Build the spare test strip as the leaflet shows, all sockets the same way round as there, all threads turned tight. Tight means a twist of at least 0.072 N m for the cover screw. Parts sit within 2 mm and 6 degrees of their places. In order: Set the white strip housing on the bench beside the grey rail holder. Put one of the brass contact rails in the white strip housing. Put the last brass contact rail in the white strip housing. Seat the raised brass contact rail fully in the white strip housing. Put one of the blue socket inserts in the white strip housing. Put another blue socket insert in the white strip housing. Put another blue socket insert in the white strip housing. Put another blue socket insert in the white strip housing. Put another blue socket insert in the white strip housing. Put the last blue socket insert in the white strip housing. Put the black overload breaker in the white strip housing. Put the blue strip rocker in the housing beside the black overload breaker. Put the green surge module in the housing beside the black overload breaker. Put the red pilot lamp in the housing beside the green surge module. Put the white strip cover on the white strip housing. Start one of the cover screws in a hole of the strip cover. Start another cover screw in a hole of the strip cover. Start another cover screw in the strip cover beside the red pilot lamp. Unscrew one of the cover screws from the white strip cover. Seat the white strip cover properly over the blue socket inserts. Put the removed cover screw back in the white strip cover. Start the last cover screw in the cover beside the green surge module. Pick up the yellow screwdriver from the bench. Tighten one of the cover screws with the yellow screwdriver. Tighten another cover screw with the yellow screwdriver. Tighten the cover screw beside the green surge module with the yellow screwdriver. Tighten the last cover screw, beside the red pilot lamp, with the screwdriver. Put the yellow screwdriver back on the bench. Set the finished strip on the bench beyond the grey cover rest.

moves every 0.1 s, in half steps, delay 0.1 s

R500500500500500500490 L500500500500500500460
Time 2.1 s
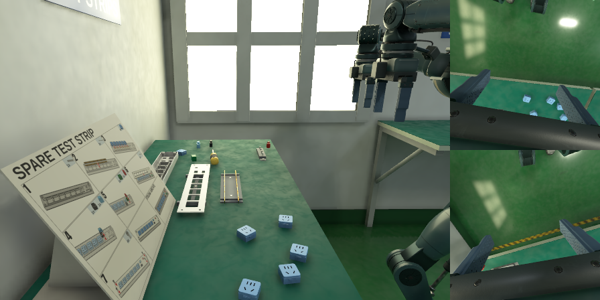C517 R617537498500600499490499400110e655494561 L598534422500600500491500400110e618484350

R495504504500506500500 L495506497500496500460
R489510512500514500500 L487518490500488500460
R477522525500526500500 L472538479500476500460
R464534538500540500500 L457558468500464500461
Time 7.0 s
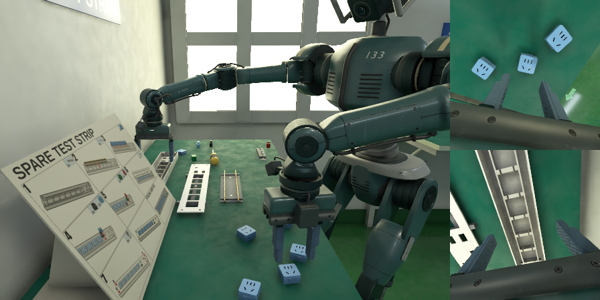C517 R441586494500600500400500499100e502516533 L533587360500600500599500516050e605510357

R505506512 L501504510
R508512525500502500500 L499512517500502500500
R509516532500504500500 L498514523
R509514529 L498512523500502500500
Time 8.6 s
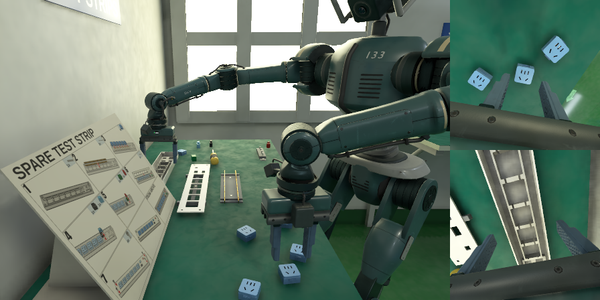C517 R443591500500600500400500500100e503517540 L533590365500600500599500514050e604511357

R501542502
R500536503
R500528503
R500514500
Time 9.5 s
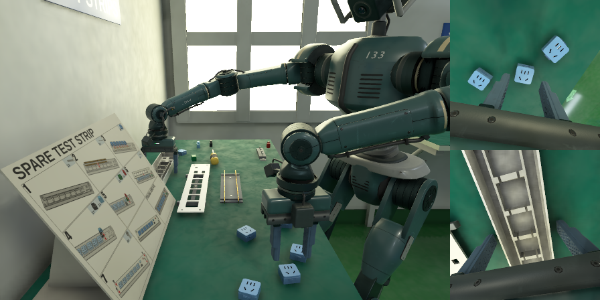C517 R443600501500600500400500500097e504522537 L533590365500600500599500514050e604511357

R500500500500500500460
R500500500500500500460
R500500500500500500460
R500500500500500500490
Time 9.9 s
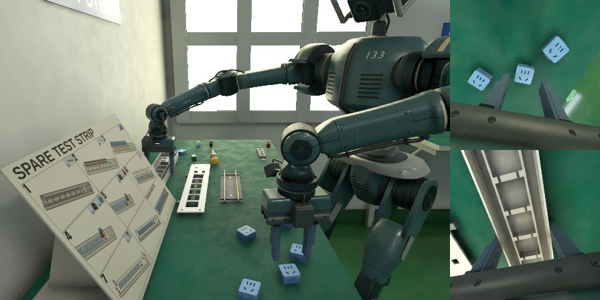C517 R443600501500600500400500500072e504522537 L533590365500600500599500514050e604511357

R500500500500500500490
R500500500500500500490
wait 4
R500486500
R500472500
R506450500 L500500500
R521436500
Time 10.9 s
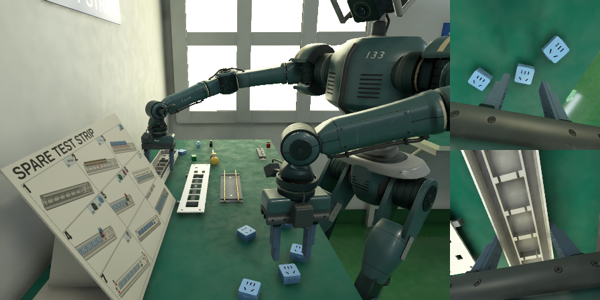C517 R443596501500600500400500500071e503520538 L533590365500600500599500514050e604511357

R556448498
R588472496
R608490495500500497500
R619498489
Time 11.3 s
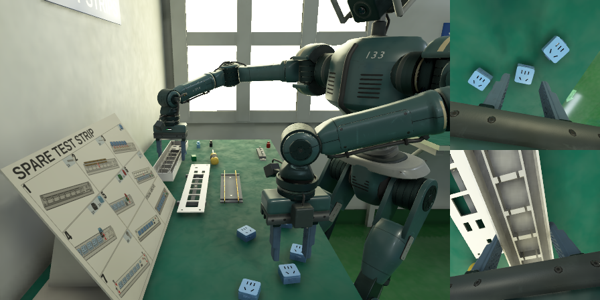C517 R457587500500600500400500500071e506514550 L533590365500600500599500514050e604511357

R622500483
R624500479
R620500475e511492522
R619502467
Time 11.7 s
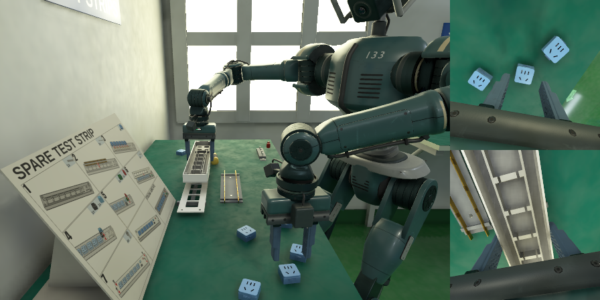C517 R483586496500600500400500501071e511513561 L533590365500600500599500514050e604511357

R617500459
R616500454
R613500451
R612502450502500499500
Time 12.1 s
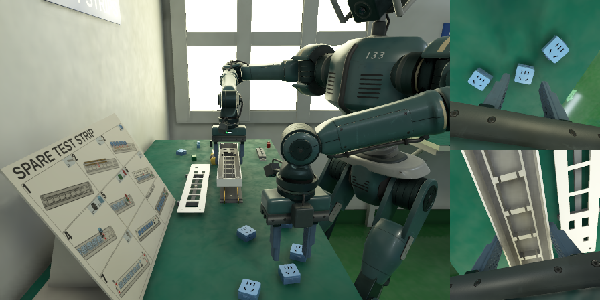C517 R508586487501600500400501501071e510513560 L533590365500600500599500514050e604511357

R608506451
R600512455e476516426
R571530469e485520439
R534552484e494528465
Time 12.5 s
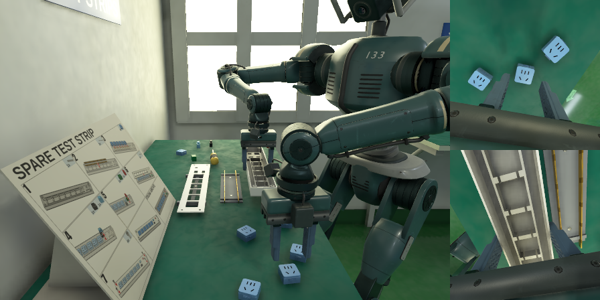C517 R530588477501600501400501501071e505517546 L533589365500600500599500514050e604511357

R512552495
R503538500
R500522500
R500514500
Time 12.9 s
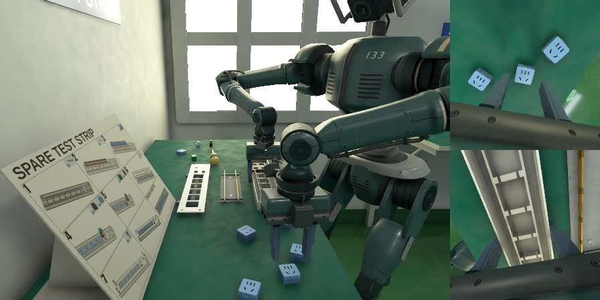C517 R533598476501600501400501501071e504522541 L533590365500600500599500514050e604511357

hold
R498504501
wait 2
R500500500500500500500
hold
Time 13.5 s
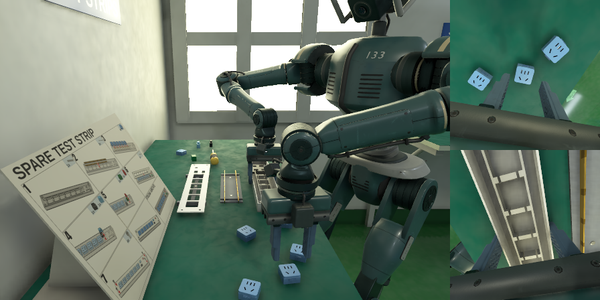C517 R533599476501600500400501501071e505523541 L533590365500600500599500514050e604511357

hold
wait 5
R500500500500500500521
hold
hold
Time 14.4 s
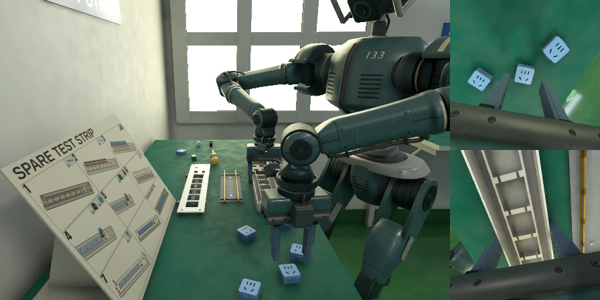C517 R533599475501600500400501501074e505523541 L533590365500600500599500514050e604511357

hold
hold
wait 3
R501500502502500499500
hold
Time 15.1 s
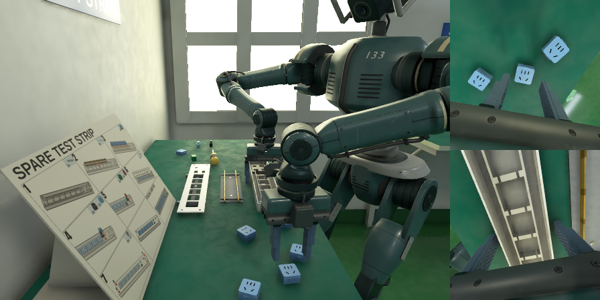C517 R533599475501600500400501501092e505523541 L533590365500600500599500514050e604511357

hold
R500492500
R497480500
R492460499
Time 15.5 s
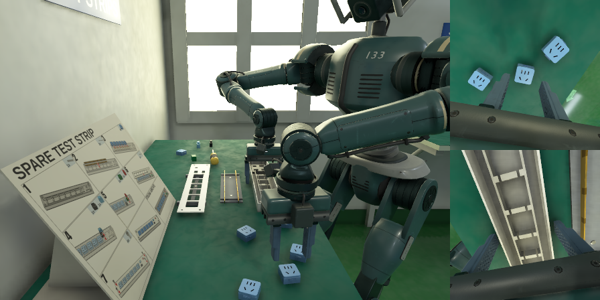C517 R533598476501600501400501501092e504523541 L533590365500600500599500514050e604511357

R483446496
R453456488
R422476479500498500460
R417492479500498500460
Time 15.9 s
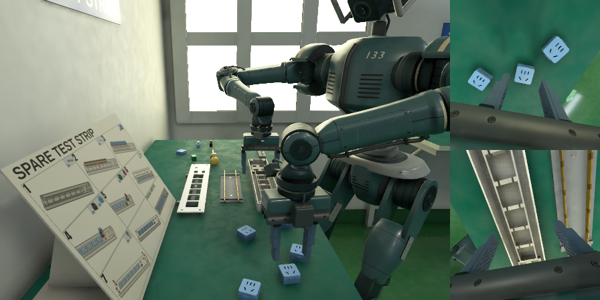C517 R528589474501600500400501501092e504518543 L533590365500600500599500514050e604511357

R429498481498498501460
R456502488498498501460
R475506492500500500460
R489506496500500500460
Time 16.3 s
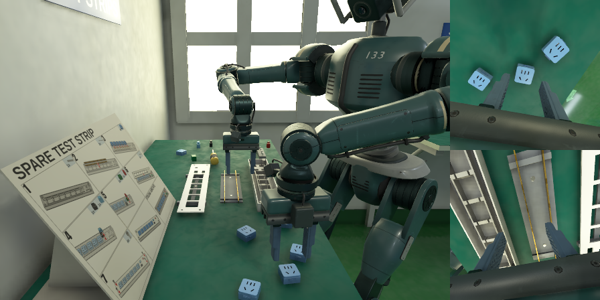C517 R513588471501600500400501499061e504517543 L533590365500600500599500514050e604511357

R497502500500500500466
hold
hold
hold
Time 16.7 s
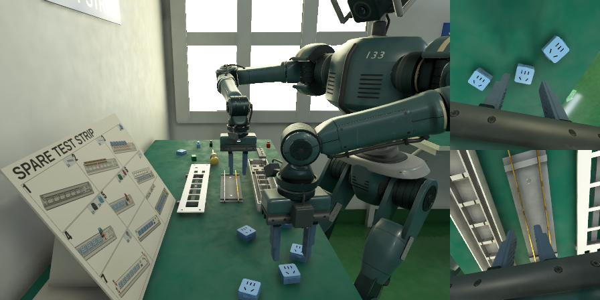C517 R512589470501600500400501499025e504517542 L533590365500600500599500514050e604511357

hold
R499508498
R496518498
R496530498e499506496
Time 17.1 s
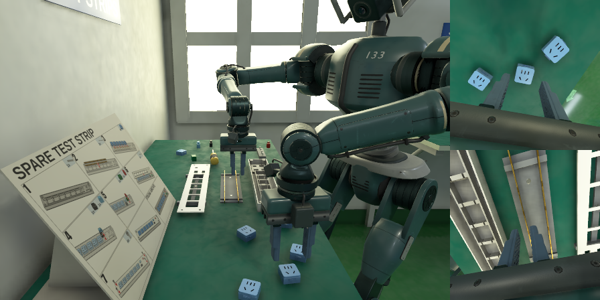C517 R512590470501600500400501499018e504517542 L533590365500600500599500514050e604511357

R496536498
R497530497
R500522500
R500512500
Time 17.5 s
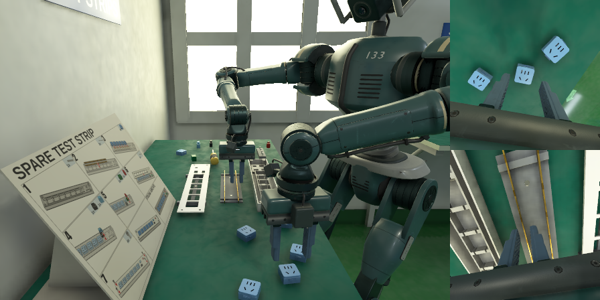C517 R511596470501600500400501499018e504519540 L533590365500600500599500514050e604511357

R500504500
hold
R500500500498500501482
hold
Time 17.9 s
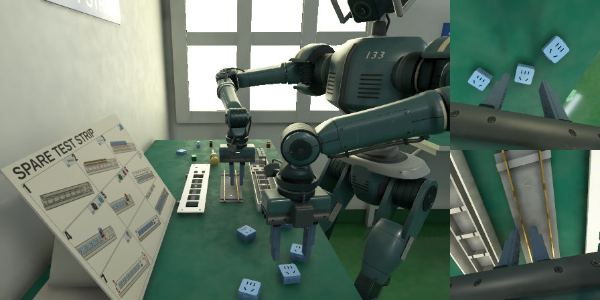C517 R511598470501600500400501499018e504520540 L533590365500600500599500514050e604511357

R500500500500500500500
hold
hold
hold
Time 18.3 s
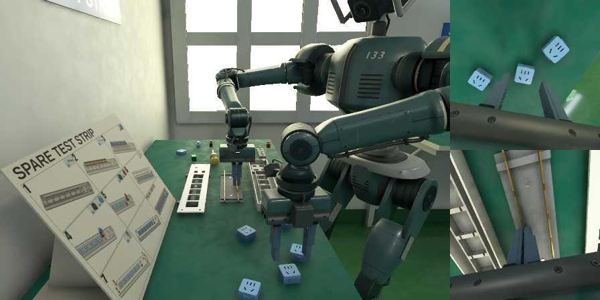C517 R511598470501600500400501499001e504520540 L533590365500600500599500514050e604511357

R500486500
R503470500
R516452497
R537444495
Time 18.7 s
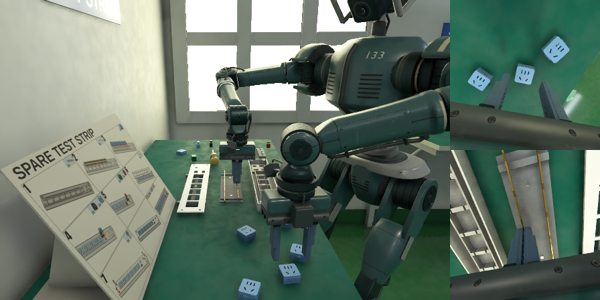C517 R511595470501600500400501499001e504519541 L533590365500600500599500514050e604511357

R571458487500502500500
R596482484
R594498484e494506450
R575508486e495508454
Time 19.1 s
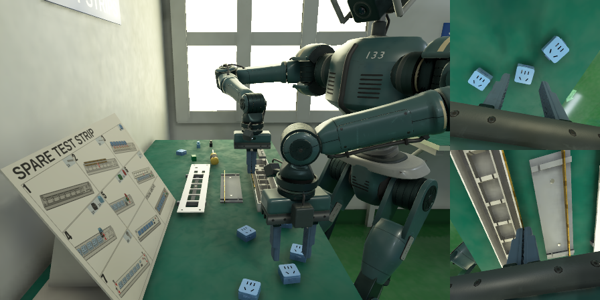C517 R525586467501600500400501500001e503517537 L533590365500600500599500514050e604511357

R543518492
R516522497
R503514500
R500506500
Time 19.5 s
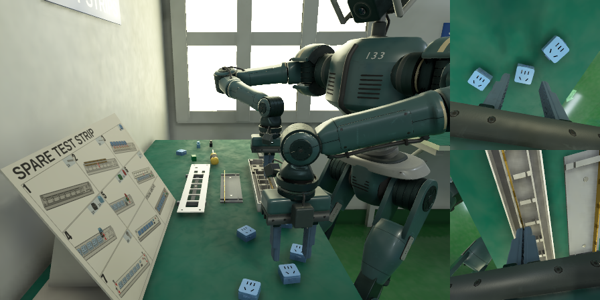C517 R536589465501600500400501500001e502519530 L533590365500600500599500514050e604511357

hold
hold
R500508500
R499516498
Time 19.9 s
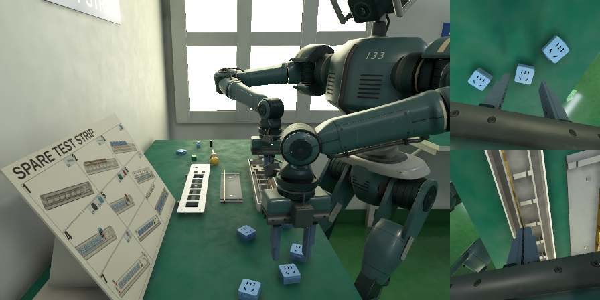C517 R536590465501600500400501500001e502520530 L533590365500600500599500514050e604511357

R499520498
R502518499
R503512500
R500506500
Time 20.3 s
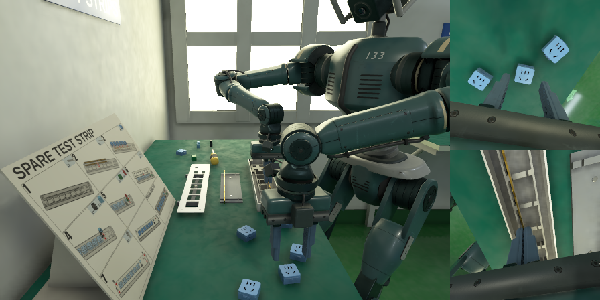C517 R536594465501600500400501500001e503522530 L533590365500600500599500514050e604511357

R499504498
R497504500
hold
R496502501
R496502501
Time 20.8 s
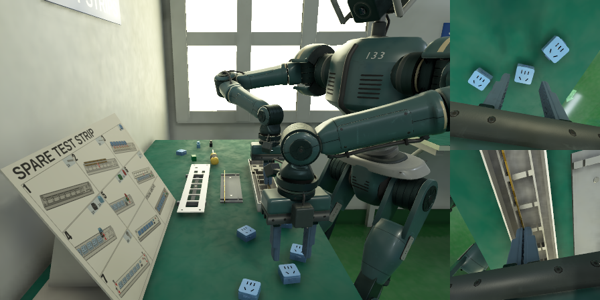C517 R536595465501600499400501500001e503522530 L533590365500600500599500514050e604511357

R497504500501500502500
hold
R500504500
hold
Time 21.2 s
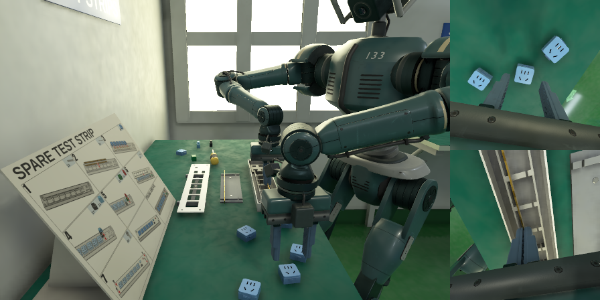C517 R535595465501600499400501500001e503522530 L533590365500600500599500514050e604511357

R501504502
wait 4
R500500500503500500512
hold
hold
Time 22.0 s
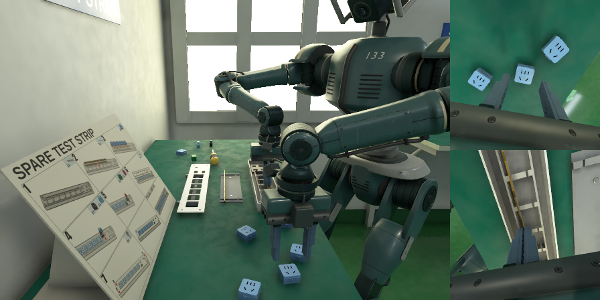C517 R535595465500600499400500500003e503523530 L533590365500600500599500514050e604511357

R500500500500500500500
hold
hold
R500486500
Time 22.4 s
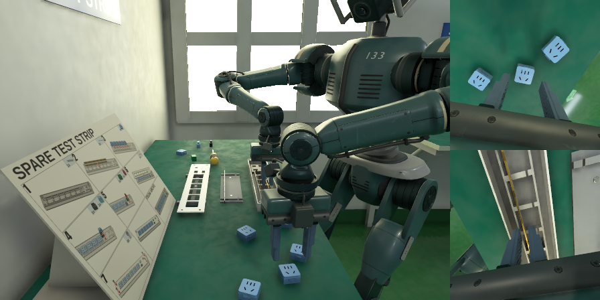C517 R535595465500600499400500500013e503523530 L533590365500600500599500514050e604511357

R493470501
R467460504
R438462510500500500505
R407476513
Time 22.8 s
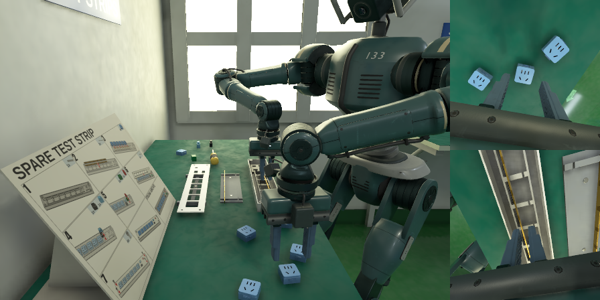C517 R532590466500600499400500500013e503520532 L533590365500600500599500514050e604511357

R387492515
R389500515502498499500e505486530
R407500513e503486519
R437504509
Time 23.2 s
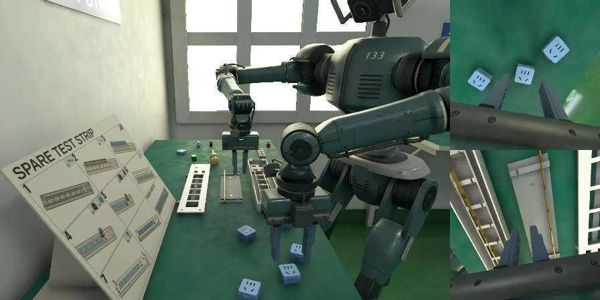C517 R511587469501600500400501500018e504516541 L533590365500600500599500514050e604511357

R465508506
R487506503
hold
hold
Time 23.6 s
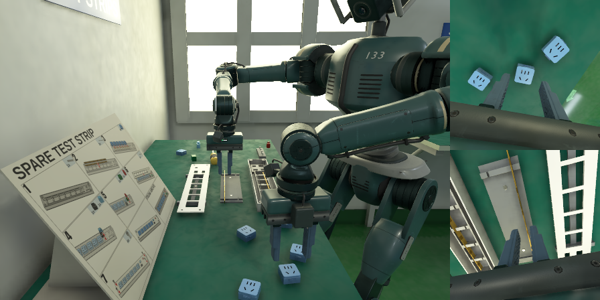C517 R501588470501600500400501499018e504515542 L533590365500600500599500514050e604511357

R500510500
R499520498
R499532498
R499540498
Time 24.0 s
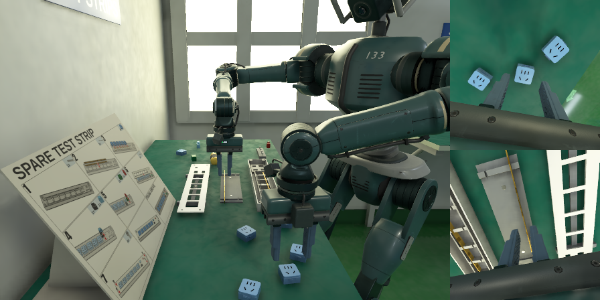C517 R501590470501600500400501499018e504516542 L533590365500600500599500514050e604511357

R499534498
R499524498
R500512500
hold
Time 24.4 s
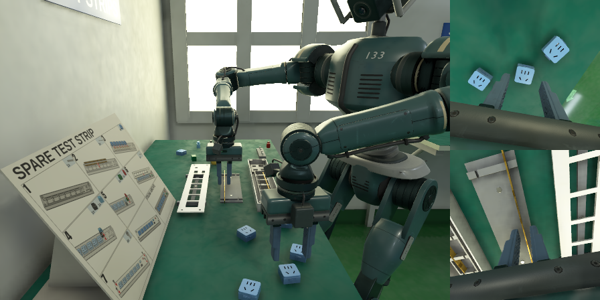C517 R501597470501600500400501499018e504519540 L533590365500600500599500514050e604511357

hold
R500500500500500500482
hold
hold
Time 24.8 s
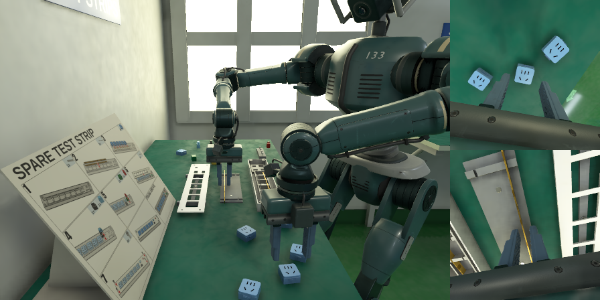C517 R501598470501600500400501499013e504520540 L533590365500600500599500514050e604511357

hold
hold
hold
R500486500
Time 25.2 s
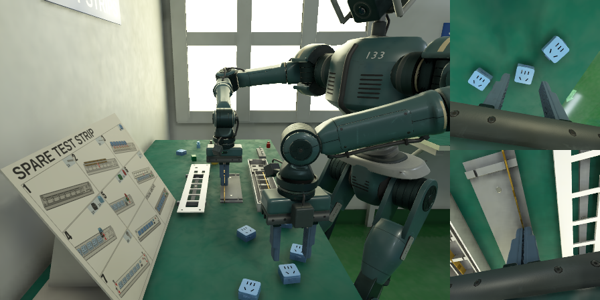C517 R501598470501600500400501499001e504520540 L533590365500600500599500514050e604511357

R504468499
R521448498
R545438494
R581456487
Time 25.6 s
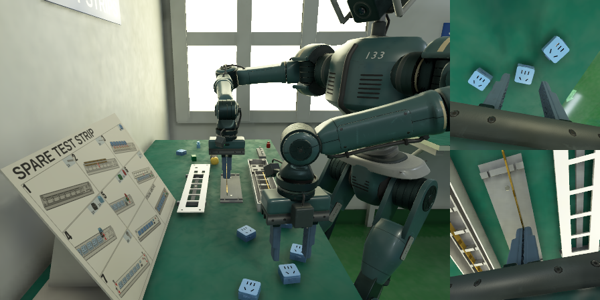C517 R504590470501600500400501499001e504517541 L533590365500600500599500514050e604511357

R608484482
R606502483500502500500e493504464
R586510487e495504460
R552518493e498512473
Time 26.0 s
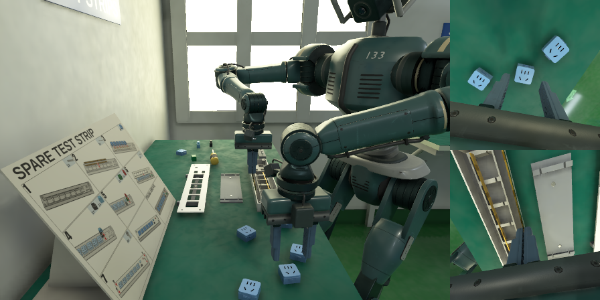C517 R525586466500600500400500500001e503516537 L533590365500600500599500514050e604511357

R521524498
R504516499
R500506500
hold
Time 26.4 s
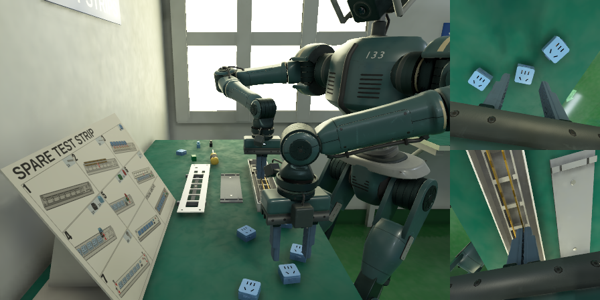C517 R530590465500600500400500500001e503518533 L533590365500600500599500514050e604511357

hold
R500508500
R500516500500498500500
R502520499
R502518499
